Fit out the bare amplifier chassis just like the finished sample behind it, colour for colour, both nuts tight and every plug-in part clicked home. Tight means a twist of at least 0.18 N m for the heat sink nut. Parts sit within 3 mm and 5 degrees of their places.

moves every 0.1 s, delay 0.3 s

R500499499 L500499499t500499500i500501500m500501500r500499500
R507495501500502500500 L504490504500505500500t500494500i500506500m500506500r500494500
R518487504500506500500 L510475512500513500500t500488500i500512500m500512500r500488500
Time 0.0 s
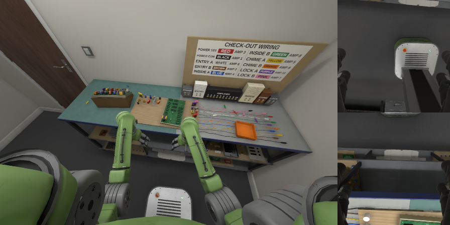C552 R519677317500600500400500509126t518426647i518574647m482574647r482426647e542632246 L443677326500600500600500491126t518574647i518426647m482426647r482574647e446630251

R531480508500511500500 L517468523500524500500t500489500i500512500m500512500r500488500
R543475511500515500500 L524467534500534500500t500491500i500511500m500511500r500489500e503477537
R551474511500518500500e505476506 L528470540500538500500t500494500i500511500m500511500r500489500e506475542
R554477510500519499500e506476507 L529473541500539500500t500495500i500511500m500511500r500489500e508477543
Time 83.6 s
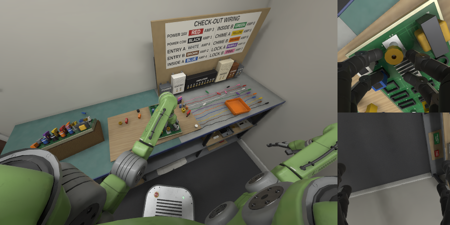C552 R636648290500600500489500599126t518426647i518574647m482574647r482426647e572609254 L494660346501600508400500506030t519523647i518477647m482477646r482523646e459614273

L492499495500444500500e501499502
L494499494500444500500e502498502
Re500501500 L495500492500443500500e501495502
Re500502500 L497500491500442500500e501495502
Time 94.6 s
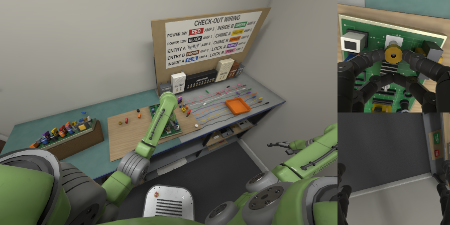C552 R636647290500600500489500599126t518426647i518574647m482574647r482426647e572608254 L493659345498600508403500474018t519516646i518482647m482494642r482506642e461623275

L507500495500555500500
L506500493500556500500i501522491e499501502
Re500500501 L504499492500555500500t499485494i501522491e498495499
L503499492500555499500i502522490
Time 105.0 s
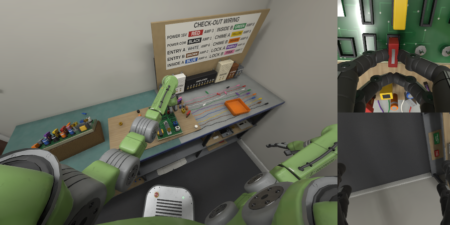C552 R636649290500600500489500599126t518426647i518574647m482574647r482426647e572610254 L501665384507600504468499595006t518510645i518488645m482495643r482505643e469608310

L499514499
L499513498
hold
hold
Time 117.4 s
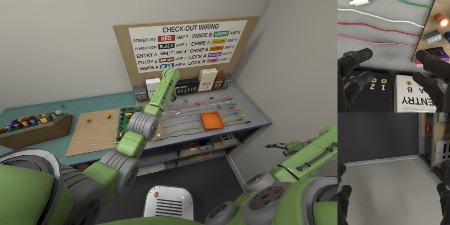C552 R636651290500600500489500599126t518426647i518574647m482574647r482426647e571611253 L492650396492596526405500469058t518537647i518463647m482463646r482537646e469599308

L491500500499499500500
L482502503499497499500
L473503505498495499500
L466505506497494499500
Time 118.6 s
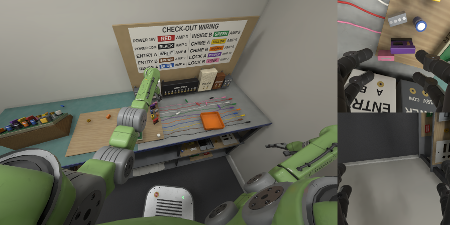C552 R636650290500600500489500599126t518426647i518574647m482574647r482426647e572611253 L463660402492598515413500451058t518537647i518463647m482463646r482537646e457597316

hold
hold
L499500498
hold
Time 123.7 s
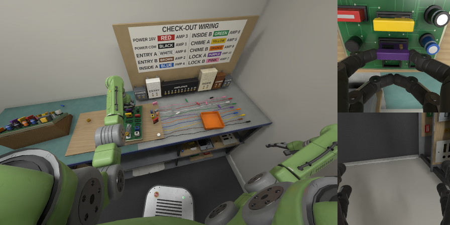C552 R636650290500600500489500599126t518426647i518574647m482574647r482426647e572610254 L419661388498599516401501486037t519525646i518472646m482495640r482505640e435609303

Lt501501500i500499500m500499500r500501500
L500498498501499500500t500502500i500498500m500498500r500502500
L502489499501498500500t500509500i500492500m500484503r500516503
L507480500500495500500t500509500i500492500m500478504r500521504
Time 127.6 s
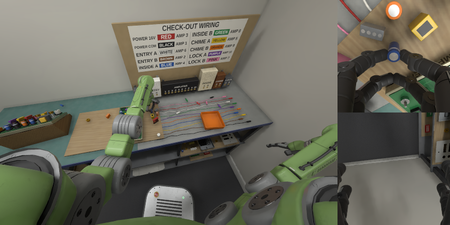C552 R636649290500600500489500599126t518426647i518574647m482574647r482426647e572609253 L457665389493600505450501413011t518513645i518486646m482495642r482505642e452601308

L449484461499503500500
L448495461498503500500
L448502462498504500500
L449507462499504500500
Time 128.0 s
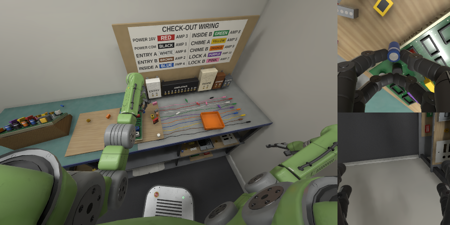C552 R636650289500600500489500599126t518426647i518574647m482574647r482426647e572610253 L440655377493600506446502416011t518513645i518486646m482495642r482505642e444605294

L451510462499503500500
L460514468499502501500
L470516477499502501500
L484510488
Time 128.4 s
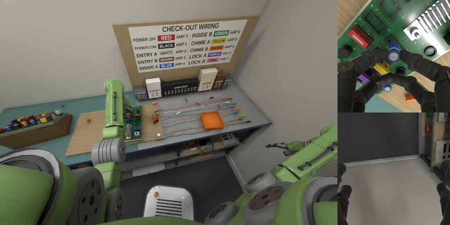C552 R636650290500600500489500599126t518426647i518574647m482574647r482426647e572610254 L418656360494600506442502419011t518513645i518486646m482495642r482505642e437610281

L495504496
hold
L500499499
Lt500474486i500536479m500527483r500474483
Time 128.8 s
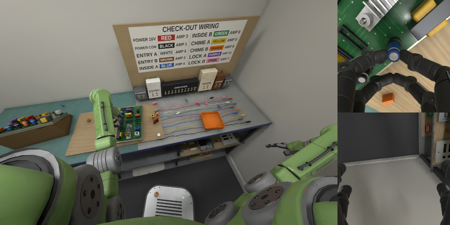C552 R636650290500600500489500599126t518426647i518574647m482574647r482426647e572610254 L408661353494600506440501420011t518513645i518486646m482495642r482505642e436613278

L499502498i500537478m500528482
L499505498t500473485i500537477r500473482
L499506499
L500507500
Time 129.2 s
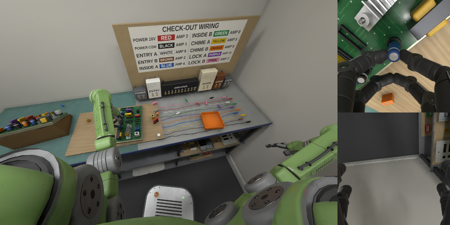C552 R636650290500600500489500599126t518426647i518574647m482574647r482426647e572610254 L408661352494600505440500420011t518513645i518486646m482495642r482505642e436613277

L500508499
L500508499
L500510499
L500513499
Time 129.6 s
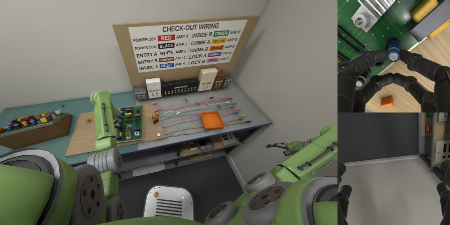C552 R636650290500600500489500599126t518426647i518574647m482574647r482426647e572610254 L408665352494600505440500420011t518513645i518486645m482495642r482505642e436615277

L500514499
hold
L500514498
hold
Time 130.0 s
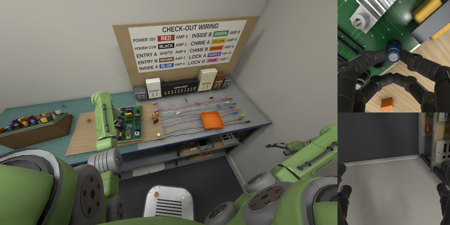C552 R636650290500600500489500599126t518426647i518574647m482574647r482426647e571610255 L407665354493600506440501420010t518513645i518486645m482495642r482505642e435615279

hold
L499501500t500486494i500521491m500515492r500485492
L500501499t500501500i500501500m500501500r500499500
L500501499i500499500m500499500r500501500
L500499498t500501500m500499500r500501500
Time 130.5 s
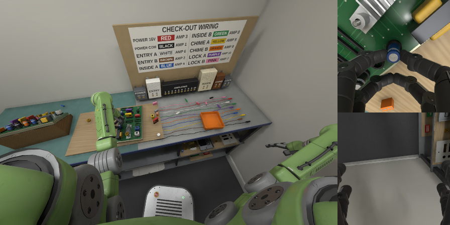C552 R636650290500600500489500599126t518426647i518574647m482574647r482426647e571610255 L407665353494600505440501420011t518513645i518486645m482495643r482505642e435615279

Lt500501499i500498500m500499499r500501499
L500498499t500502500i500498500m500498500r500502500
L500492499t500509500i500491500m500487501r500513501
L502485501t500515501i500485501m500480503r500520503
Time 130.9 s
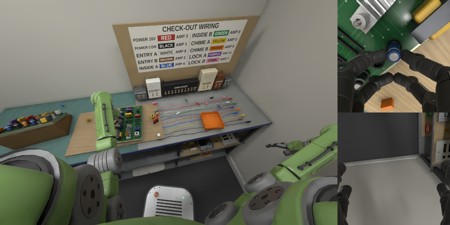C552 R636650290500600500489500599126t518426647i518574647m482574647r482426647e572610254 L408665352494600505440500420016t518516645i518484646m482493643r482507643e436615277

L510483506t500512501i500488501m500481503r500519503
L521483514500501500500m500487502r500513502
L534486523500502500500
L544488531500503500500
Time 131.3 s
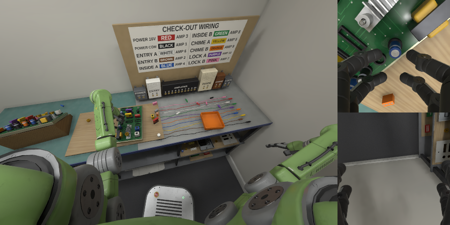C552 R636650290500600500489500599126t518426647i518574647m482574647r482426647e572610254 L410660354494600506440501420041t518529646i518472646m482476646r482524645e436612278

L548494533500503500500m500498500
L548500533500503500500r500501500
L548505533
L548509533501502499500
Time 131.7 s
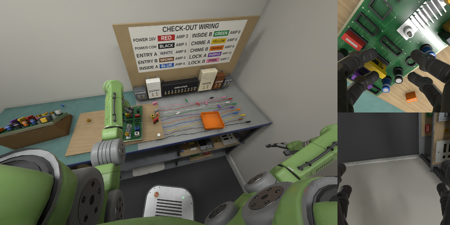C552 R636650290500600500489500599126t518426647i518574647m482574647r482426647e572610254 L428655366493600505437499422045t518530646i518470647m482470646r482530646e441607288

L548513533501503499500
L548515533502503500500
L546515531502503500500
L540514527502503499500
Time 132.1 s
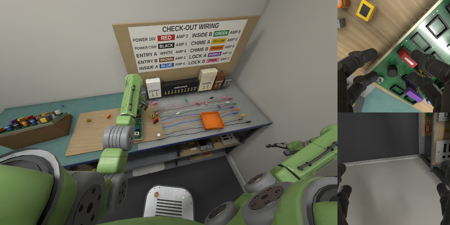C552 R636650290500600500489500599126t518426647i518574647m482574647r482426647e572610253 L449659381493600504434499425045t518530646i518470647m482469646r482530646e449603302

L526514518
L511513508
L502508502
hold
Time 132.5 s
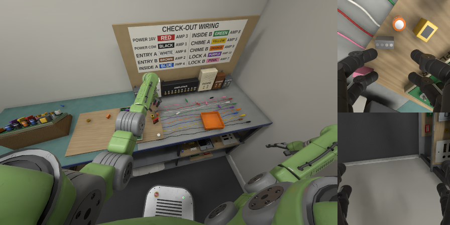C552 R636650289500600500489500599126t518426647i518574647m482574647r482426647e571610253 L466666392493600505432499427045t518530646i518470647m482469646r482530646e457599313

hold
hold
L498506499t500498500i500503500m500502500r500498500
L498511499500501500500t500492500i500508500m500508500r500493500
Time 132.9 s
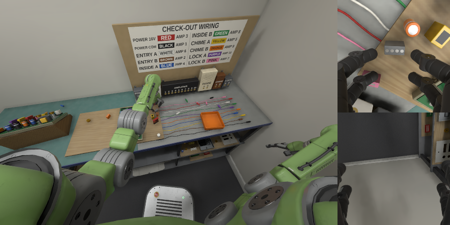C552 R636650290500600500489500599126t518426647i518574647m482574647r482426647e572610253 L467668394494600506432500427045t518530646i518470647m482469646r482530646e458600314

L498510499t500488500i500512500m500511500r500489500
L499506499500500500500t500488500i500512500m500511500r500489500
L499503498t500489500i500512500m500511500r500489500
Lt500495499i500507498m500505499r500496499
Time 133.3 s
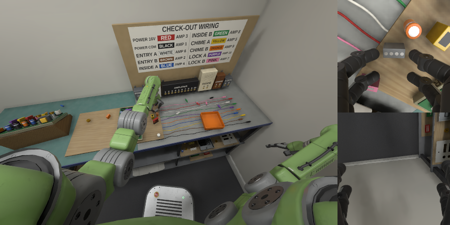C552 R636650290500600500489500599126t518426647i518574647m482574647r482426647e571610253 L467672394494600506431500428031t518523646i518476647m482475646r482525646e457601314

Lt500485493i500522490m500517492r500484492
Lt500476488i500536481m500527485r500473485
Lt500473486i500539478m500528483r500472484
L497500499500501500500t500471486i500540478m500521488r500479489
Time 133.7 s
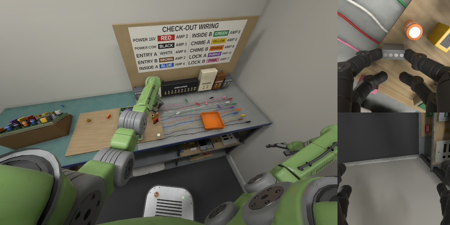C552 R636650290500600500489500599126t518426647i518574647m482574647r482426647e571610254 L467672394494600506431500428026t518520647i518478647m482487645r482514644e458601314

L487492499500505500500m500520489
L474483501500509500500i500540479
L460478503500515500500
L449477503500520500500e476499501
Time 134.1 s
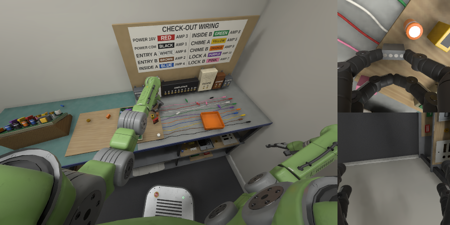C552 R636650290500600500489500599126t518426647i518574647m482574647r482426647e571610253 L465671394494600506429500430024t518519646i518479646m482495641r482505640e456601314

L444478503500522500500e473498502
Re501499501 L444481504500522500500e473496505
L445490504500521501500
L447502503500521501500
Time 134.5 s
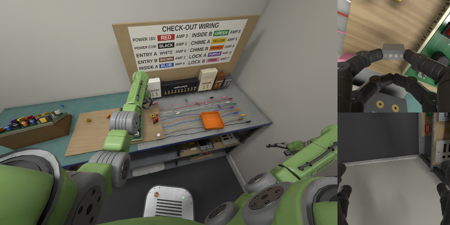C552 R636649290500600500489500599126t518426647i518574647m482574647r482426647e572609253 L445661396496600508412500452024t518519646i518479646m482495641r482505641e446600313

L457509502500517500500
L469513501500512500500
L483509500500507501500
hold
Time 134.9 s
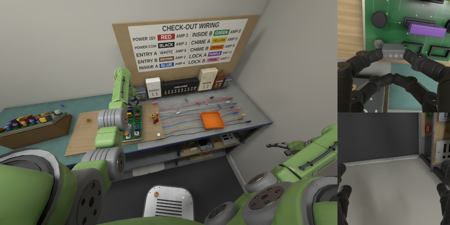C552 R636649290500600500489500599126t518426647i518574647m482574647r482426647e572609253 L423660398499600508402500480024t518519646i518479646m482495641r482505641e435599316

hold
hold
hold
hold
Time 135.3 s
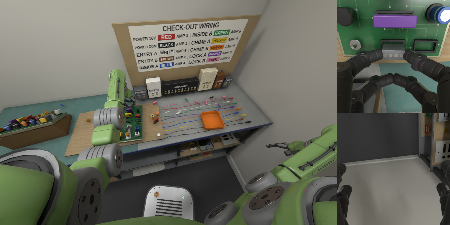C552 R636649289500600500489500599126t518426647i518574647m482574647r482426647e572609253 L419663398499600508401500487024t518519646i518479646m482495641r482505641e433600316

L500499499
L501499499
hold
hold
hold
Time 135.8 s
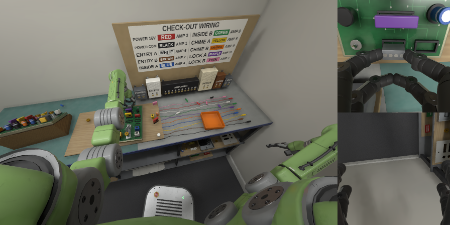C552 R636649290500600500489500599126t518426647i518574647m482574647r482426647e572609253 L419663398498600508401499486024t518519646i518479646m482495641r482505641e434600316

Lt500471486i500542477m500522487r500479487
L498500498501499499500t500470485i500543476m500523486r500478486
hold
L499501499
L500503499
